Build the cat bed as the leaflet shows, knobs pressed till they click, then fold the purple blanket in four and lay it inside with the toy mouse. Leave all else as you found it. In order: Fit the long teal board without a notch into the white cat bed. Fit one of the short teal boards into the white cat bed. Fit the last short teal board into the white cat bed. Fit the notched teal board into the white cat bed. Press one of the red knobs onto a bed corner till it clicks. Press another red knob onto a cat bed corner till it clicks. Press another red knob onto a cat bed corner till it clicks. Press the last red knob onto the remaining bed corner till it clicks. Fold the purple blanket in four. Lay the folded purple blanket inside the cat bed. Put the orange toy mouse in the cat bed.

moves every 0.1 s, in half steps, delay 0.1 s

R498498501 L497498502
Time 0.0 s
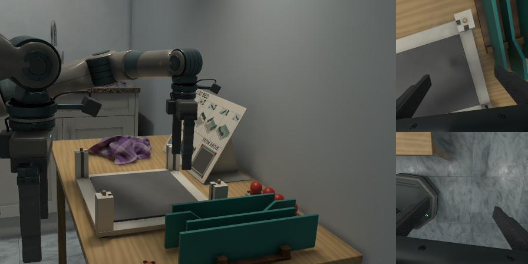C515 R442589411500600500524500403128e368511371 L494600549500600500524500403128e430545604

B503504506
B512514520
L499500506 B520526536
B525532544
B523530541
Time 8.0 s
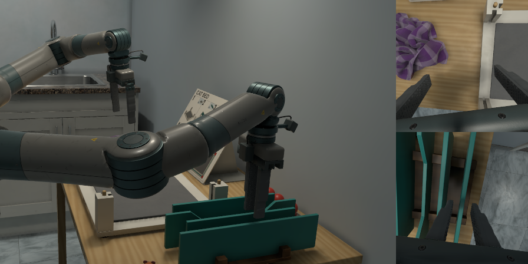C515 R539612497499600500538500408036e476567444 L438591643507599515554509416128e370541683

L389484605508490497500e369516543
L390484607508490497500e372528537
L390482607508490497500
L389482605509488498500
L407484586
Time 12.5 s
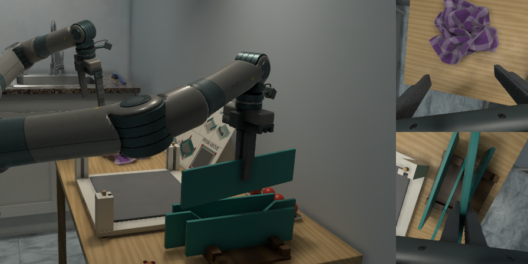C515 R532597516500600500564500423009e476552453 L406587674508597523562513423128e329550694

R458496610500450500500
R457498611501450502500
R457498611503450500500e510496576
R457498608502450499500e508494580
R457496608502450499500e505492582
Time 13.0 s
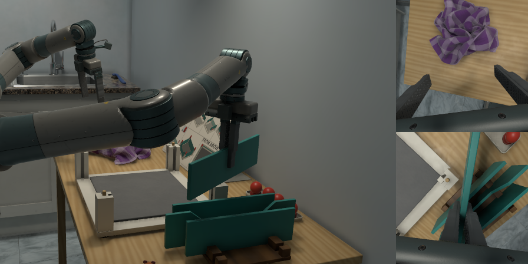C515 R524597538500600500586500450009e479551467 L406586674508597523562513423128e329550694

R457496608500450500500e502496589
R458498610500450500500e499498591
R458498610500450500500e497498598
R460498609502450499500e494496598
R459496607502450499500
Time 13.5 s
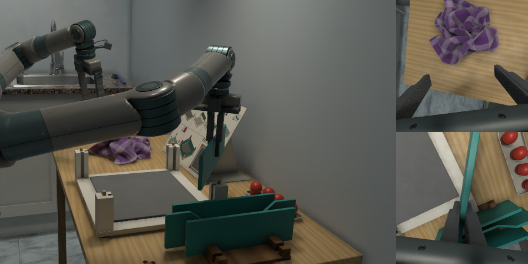C515 R515597560500600500599500483009e479550484 L406587674508597523562513423128e329550694

R459496607502450499500
R457496608502450499500
R457498608500450500500
R459500607500452500500
R461504600500454500500
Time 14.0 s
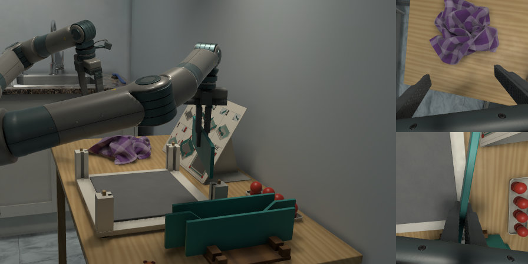C515 R507597583500600500598500518009e476550504 L406587674508597523562513423128e329549694

R468520577502464499500
R478534550502476499500e488518547
R488532524e495516524
Re497508512
hold
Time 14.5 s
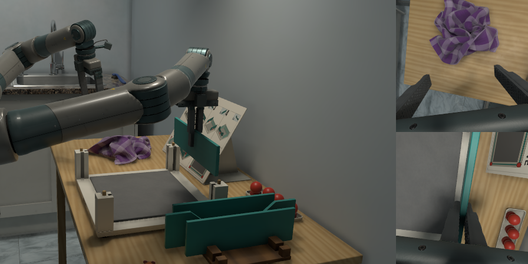C515 R502602596500600500593500537009e472552517 L406587674508597523562513423128e329549694

hold
hold
hold
hold
hold
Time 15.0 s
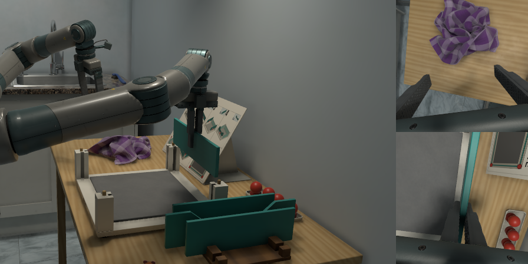C515 R502603596500600500593500537009e472552517 L406587674508597523562513423128e329549694

R499498496
hold
hold
R501504494500498500500
R501510492
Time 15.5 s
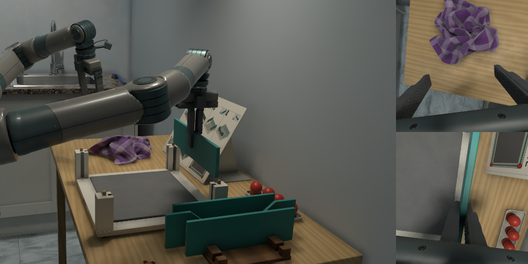C515 R502603596500600500593500537009e472552517 L406587674508597523562513423128e329549694

R501518492
R500522493
R499524496
R498524497
R498516497
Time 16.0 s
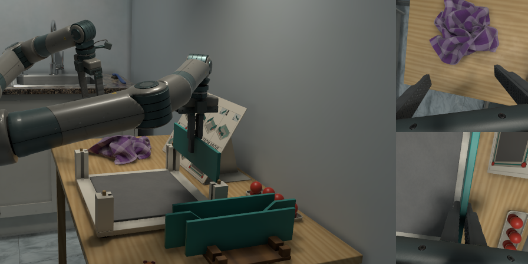C515 R503607595500600500592500538009e473554516 L406587674508597523562513423128e329549694

hold
hold
hold
R498528497
R499560498
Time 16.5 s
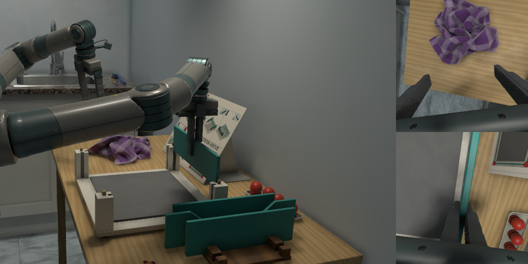C515 R503609595500600500593500538009e474556516 L406587674508597523562513423128e329549694

R499588498
R499594496e509552498
R498580497
R498562497500500500520
R498538497
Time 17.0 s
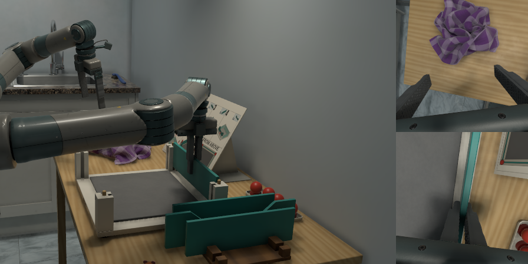C515 R503625595500600500592500538012e475564514 L406587674508597523562513423128e329550694

hold
hold
R499494498500500500504
R499452498
R499406498
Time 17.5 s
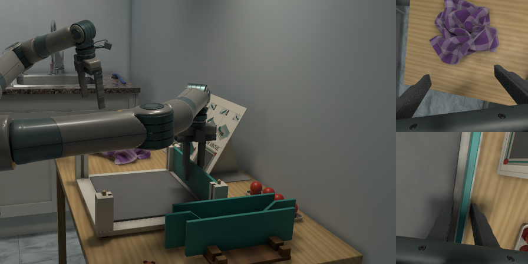C515 R503629595500600500592500538033e476567514 L406587674508597523562513423128e329550694

R501376492502502499500
R502374483501508502500e487434500
R508404464501520502500e497448482
R515440448500534500503e504466466
R519472435500544500500e512484450
